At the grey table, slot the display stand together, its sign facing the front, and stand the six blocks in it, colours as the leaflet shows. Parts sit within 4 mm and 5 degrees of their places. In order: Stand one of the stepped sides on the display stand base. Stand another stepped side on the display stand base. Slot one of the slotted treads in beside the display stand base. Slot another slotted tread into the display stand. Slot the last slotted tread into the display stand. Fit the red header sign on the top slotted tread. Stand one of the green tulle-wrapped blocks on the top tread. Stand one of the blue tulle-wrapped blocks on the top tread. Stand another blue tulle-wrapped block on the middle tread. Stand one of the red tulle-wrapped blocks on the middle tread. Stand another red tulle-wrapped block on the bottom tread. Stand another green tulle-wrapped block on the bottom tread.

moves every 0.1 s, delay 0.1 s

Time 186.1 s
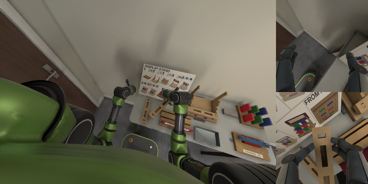C559 R566668333521596519565501424038t500474644i512529647m488530646e562658235 L484676362482582554595500531126t500575645i512426647m488426647e452657248

R569500486500522500500
R569500486500521499500
R569500486500521499500
R569500487500521499500
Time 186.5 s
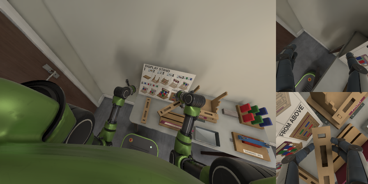C559 R589668328524596513544501410038t500474644i512529647m488530646e563658234 L484676362482582554595500531126t500575645i512426647m488426647e452657248

R569500487500521499500
R569501486500521500500
R569501486500521500500
R569501486500522500500
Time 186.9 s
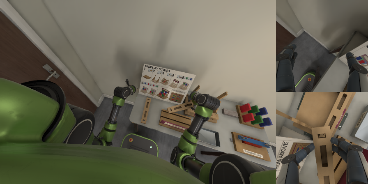C559 R612669324526596506521501402038t500474644i512529647m488530646e565658237 L484676362482582554595500531126t500575645i512426647m488426647e452657248

R569500487499522499500
R569500487499521499500
R569500487500521499500
R569500487500521499500
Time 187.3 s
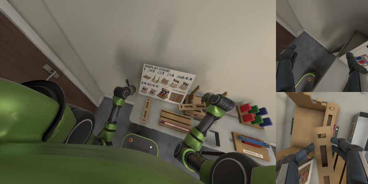C559 R635669320527596499496500400038t500474644i512529647m488530646e571657242 L484676362482582554595500531126t500575645i512426647m488426647e451657248

R563501490500519499500
R554504495500516499500
R540508501500511499500
R525510506500507500500
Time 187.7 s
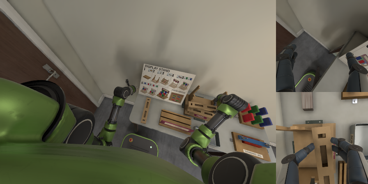C559 R655670318527596493475500403038t500474644i512529647m488530646e580654248 L484676362482582554595500531126t500575645i512426647m488426647e451657248

R513509507
hold
R501501503
Rt500526490
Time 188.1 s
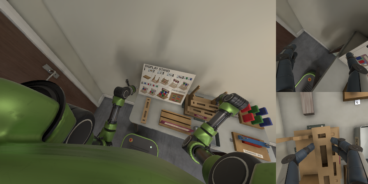C559 R660673319526596492471500404038t500474644i512529647m488530646e584653251 L484676361482582554595500531126t500575645i512426647m488426647e451657248

R499499500
hold
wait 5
R500500502500500502500
R501502505499501504500
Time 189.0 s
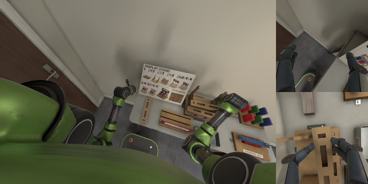C559 R660674320526596492471500404038t500474644i512529647m488530646e584653251 L484676362482582554595500531126t500575645i512426647m488426647e451657248

R502503507498501505500
R502505507498502505500
R501505505
R500506502
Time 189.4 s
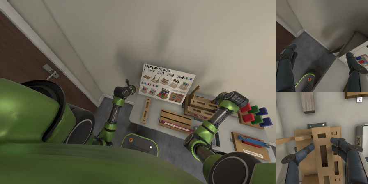C559 R661675322521597490469496405038t500474644i512529647m488530646e586651254 L484676362482582554595500531126t500575645i512426647m488426647e451657248

R499505500500500501500
R499504499
hold
hold
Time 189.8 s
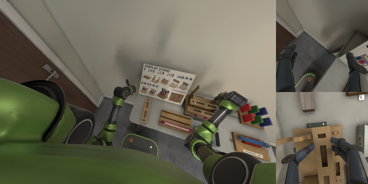C559 R661677322520597489469496405038t500474644i512529647m488530646e587651254 L484676362482582554595500531126t500575645i512426647m488426647e451657248

hold
hold
R499503499
R499507499
R499510499
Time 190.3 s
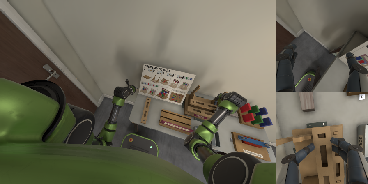C559 R661678322520597489469496405038t500474644i512529647m488530646e587651254 L484676362482582554595500531126t500575645i512426647m488426647e451657248

R499508500
R499505500
hold
hold
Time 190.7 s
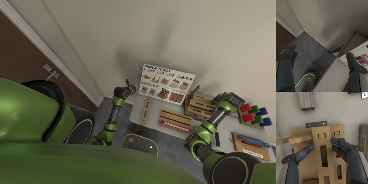C559 R661681323520597489469496405038t500474644i512529647m488530646e586652254 L484676362482582554595500531126t500575645i512426647m488426647e451657248

R499501499500500500500t500520494i500477493m500483495
Rt500507499i500492499m500494499
Rt500499500i500501500m500501500
Rt500498500i500502500m500502500
Rt500497500i500503500m500503500
Rt500497500i500503500m500504500
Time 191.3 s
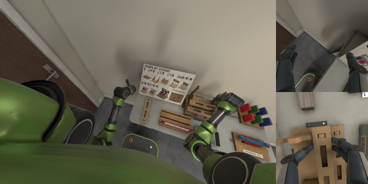C559 R661681323520597489469496405043t500471644i512532647m488532646e586652253 L484676362482582554595500531126t500575645i512426647m488426647e451657248

Ri500503500m500503500
Rt500496500m500501500
R499496499t500496501
R498487500
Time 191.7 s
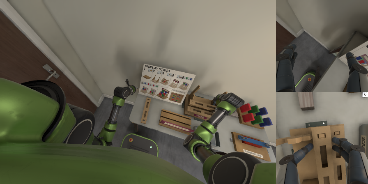C559 R661681322520597489469496405050t500467644i512534647m488535646e586652253 L484676362482582554595500531126t500575645i512426647m488426647e451657248

R496478501500499500500
R490474502501496499500m500500501
R482477502501493498500t500499500
R472485503502488496500
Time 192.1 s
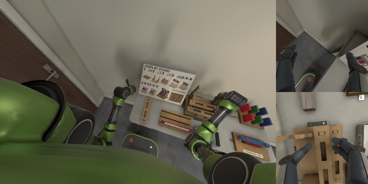C559 R659675323521597490471496404052t500465645i512535647m488535646e586651254 L484676362482582554595500531126t500575645i512426647m488426647e451657248

R464492503502483495500
R458497504503480495500
R454499504503478495500
R453500505503477494500
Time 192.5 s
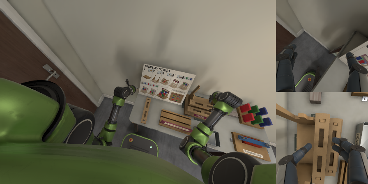C559 R648672324528596497490500401053t500464645i512535647m488535647e580654250 L484676362482582554595500531126t500575645i512426647m488426647e451657248

R453500505503477494500
R453500505503477494500
R453500505503477495500
R453500505504477495500
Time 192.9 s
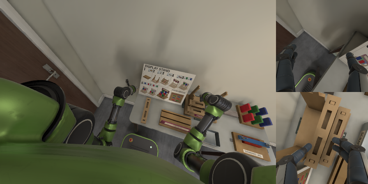C559 R632672326534594509517503401053t500464645i512535647m488535647e571657242 L484676362482582554595500531126t500575645i512426647m488426647e451657248

R453501504504477495500
R453502504504476494500
R453503504503476494500
R454504505503477494500
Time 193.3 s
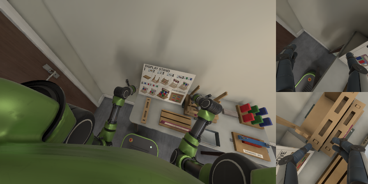C559 R617673328536591522543505410053t500464645i512535647m488535647e564658234 L484676362482582554595500531126t500575645i512426647m488426647e452657248

R454504505503477495500
R454504505504477495500
R453505504504477495500
R453505504504477494500
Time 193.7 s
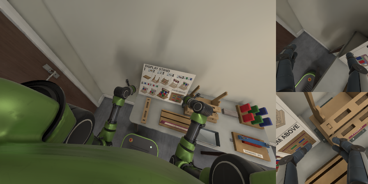C559 R602674330534587535565504424053t500464645i512535647m488535647e560658226 L484676362482582554595500531126t500575645i512426647m488426647e452657248

R454504505503477494500
R457504504503478495500
R461504504503480496500
R470503503502484497500
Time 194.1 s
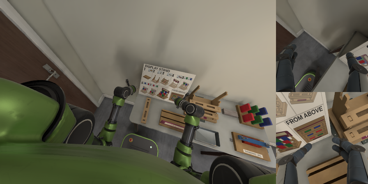C559 R587676332530584546583502444053t500464645i512535647m488535647e558658220 L484676362482582554595500531126t500575645i512426647m488426647e452657248

R479502502502489498500
R489501500501493499500
hold
R498500499500499500500
